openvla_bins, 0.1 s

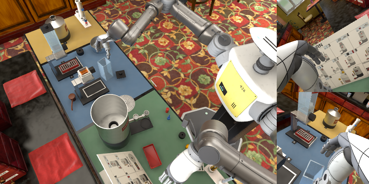R -206 -227 1138, -12 68 72, -67 -59 45, 69, tips 12 8 134, 25 94 136, 6 93 136, -11 43 71. L 123 287 695, 0 53 85, 73 -58 36, 72, tips 11 -7 134, 25 -95 135, 7 -95 135, -11 -43 71. Base. Camera 1076, 0 -53 -85

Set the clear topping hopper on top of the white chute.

128 131 138 128 121 130 183 128 128 128 128 128 128 128 128 128 128 128 128 128 128 128 128 128 128 177 128 128 128 128 128 128 128 128 128 128 128 128 128 128 128
